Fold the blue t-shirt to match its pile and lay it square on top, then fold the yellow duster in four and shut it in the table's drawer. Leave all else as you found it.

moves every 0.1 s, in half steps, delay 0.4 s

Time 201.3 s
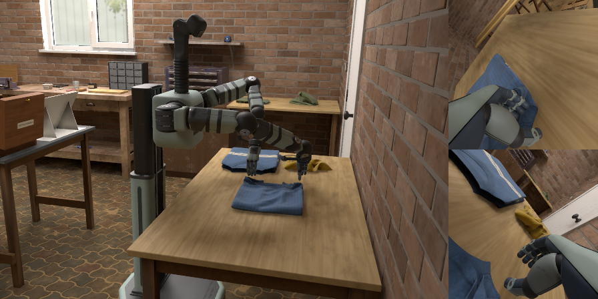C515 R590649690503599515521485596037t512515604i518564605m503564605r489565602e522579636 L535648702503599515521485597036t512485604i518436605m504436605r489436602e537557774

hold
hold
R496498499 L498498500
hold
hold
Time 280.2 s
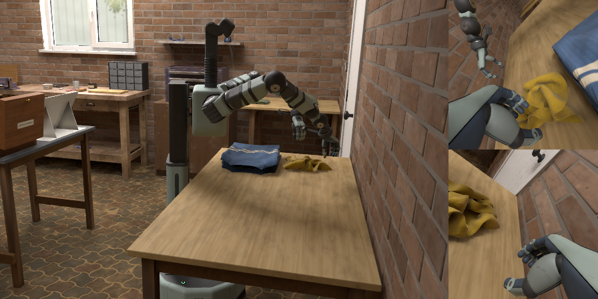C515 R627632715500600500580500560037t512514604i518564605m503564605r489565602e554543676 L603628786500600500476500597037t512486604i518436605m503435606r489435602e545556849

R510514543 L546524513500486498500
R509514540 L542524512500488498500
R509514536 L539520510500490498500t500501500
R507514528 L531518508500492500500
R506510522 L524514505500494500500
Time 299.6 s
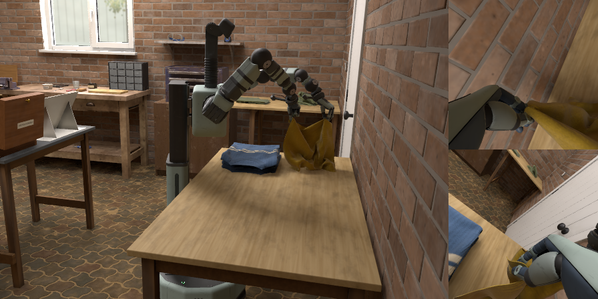C515 R591600767500600501550499586000t512535603i514543604m506537553r492536547e539520694 L635600771502600499416502555000t512462605i519454606m504462603r489462602e554547819

R490452476500490500500 L495450495498492498500
R492454476500490500500 L494454497498494498500
R492456476500490500500t505528484 L494458497499494496500
R494458480500490500500 L494458497499494496500
R495460483500492500500 L492460498498494498500
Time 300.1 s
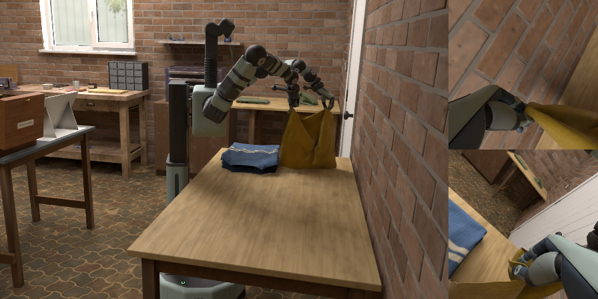C515 R588587759500600500539500592000t512535603i514543604m506537553r492536547e533517685 L635586769505600497412506547000t512462605i519455606m504462603r489462602e551541816

R495466485500492500500 L494464501498494498500
R492468486500492500500 L494468499498496498500
R494472489498494500500 L494472499498496498500
R496478491498496500500 L494478501
R497488495500498500500 L495488503500498498500
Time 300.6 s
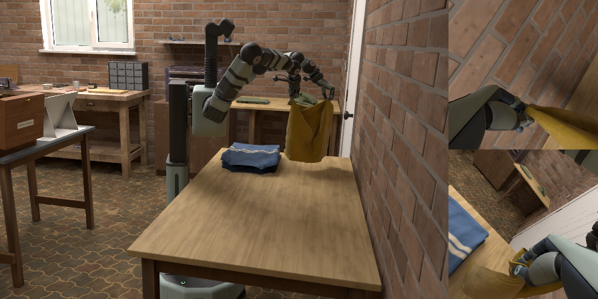C515 R587575753500600501531499595000t512535603i514543604m506537553r492536547e528515680 L634575767508600497410508542000t512462605i519455606m504462603r489462602e548535812

hold
R498498500 L498498502
hold
hold
hold
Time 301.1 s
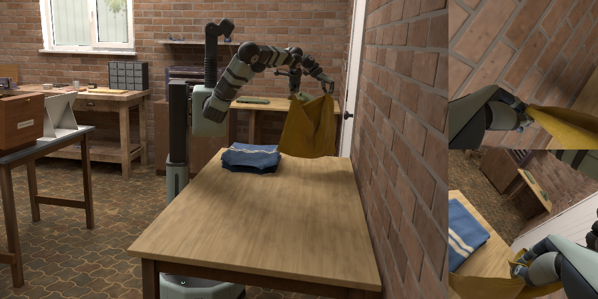C515 R586569750500600500526500597000t512535603i514543604m506537553r492536547e526515679 L633568767510599496408510539000t512462605i519455606m504462603r489462602e547533811

R495498503
L495500503
hold
L496498501
hold
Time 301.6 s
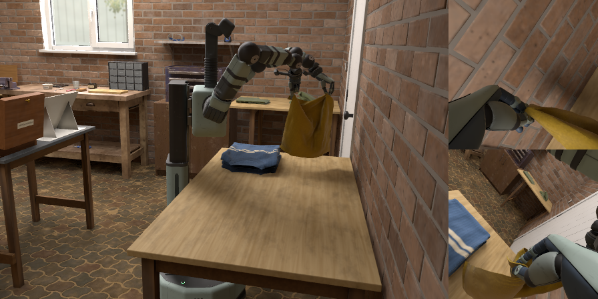C515 R586569750500600501526499597000t512535603i514543604m506537553r492536547e526515678 L633568767510599496408511539000t512462605i519455606m504462603r489462602e546533811

hold
hold
hold
hold
hold
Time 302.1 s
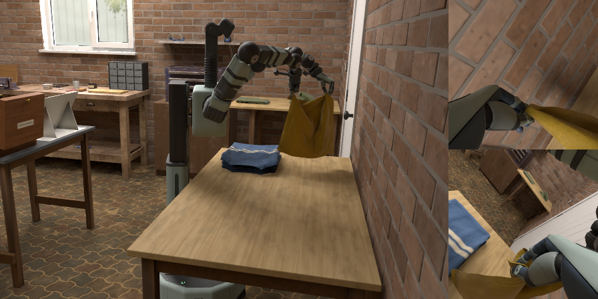C515 R586569750500600501526499597000t512535603i514543604m506537553r492536547e526515679 L633568768510599496408511539000t512462605i519455606m504462603r489462602e546533811

hold
hold
hold
hold
hold
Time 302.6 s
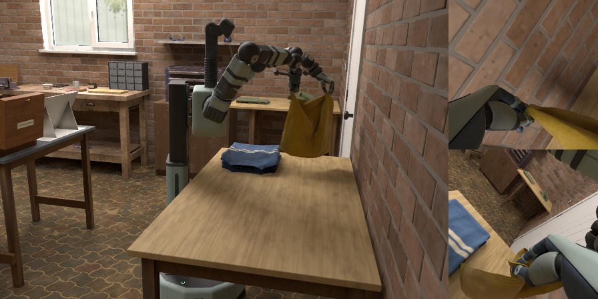C515 R586569750500600501526499597000t512535603i514543604m506537553r492536547e526515679 L633568767510599496408511539000t512462605i519455606m504462603r489462602e546533811

hold
hold
hold
hold
hold
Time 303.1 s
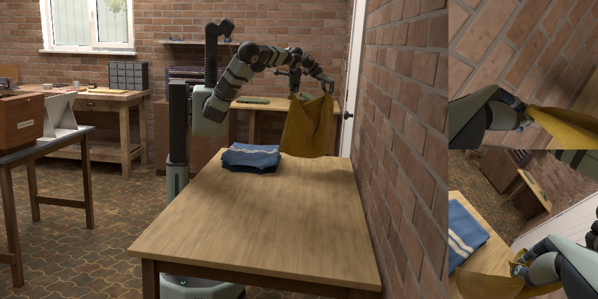C515 R586569750500600501526499597000t512535603i514543604m506537553r492536547e526515679 L633568767510599496408511539000t512462605i519455606m504462603r489462602e546533811

hold
hold
hold
hold
hold
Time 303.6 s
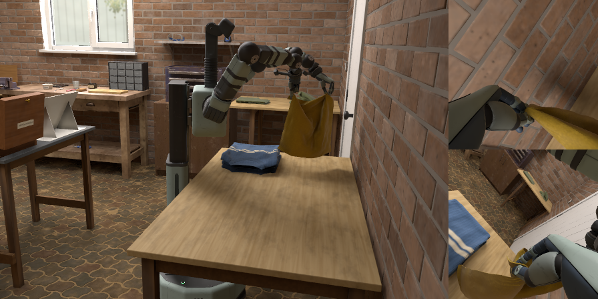C515 R586569750500600501526499597000t512535603i514543604m506537553r492536547e526515679 L633568767510599496408511539000t512462605i519455606m504462603r489462602e546533811

hold
hold
hold
hold
hold
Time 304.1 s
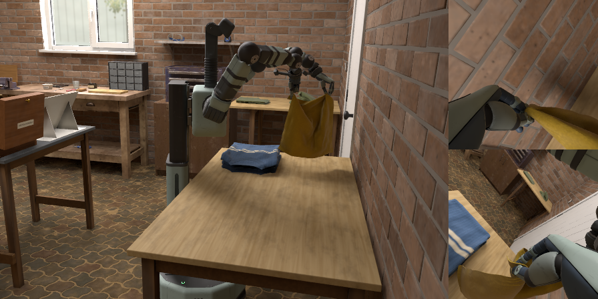C515 R586569750500600501526499597000t512535603i514543604m506537553r492536547e526515679 L633568767510599496408511539000t512462605i519455606m504462603r489462602e546533811

B500498499
B499497499
B499497499
B499497498
B499496498
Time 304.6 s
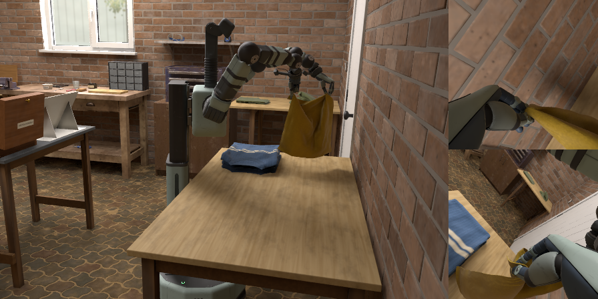C515 R586569750500600501526499597000t512535603i514543604m506537553r492536547e526515679 L633568767510599496408511539000t512462605i519455606m504462603r489462602e546533811

B498495498
B498494498
B498493497
B498493496
B498492496
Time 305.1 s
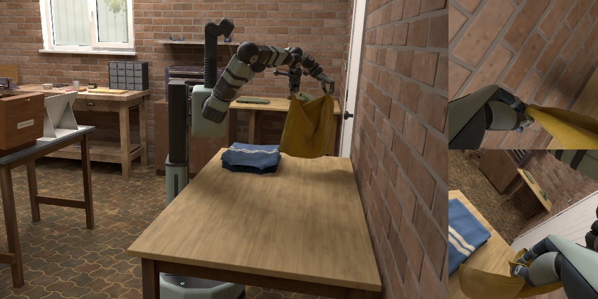C515 R585569747500600501527499596000t512535603i514543604m506537553r492536547e525515676 L633568765510599496409511539000t512462605i519455606m504462603r489462602e546533809

B498492496
B497491496
B497490496
B497490496
B497490495
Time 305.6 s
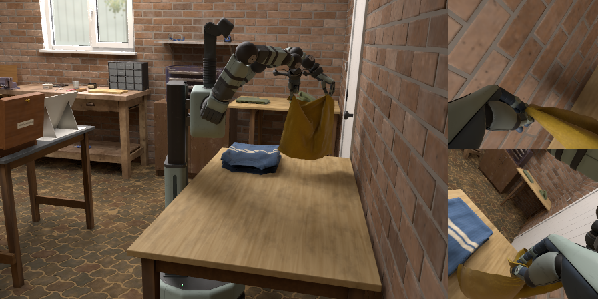C515 R584569742500600501528499596000t512535603i514543604m506537553r492536547e523515672 L632568758510599496409511540000t512462605i519455606m504462603r489462602e546533804

B497489495
B497488495
B496487494
B496487494
B496487494
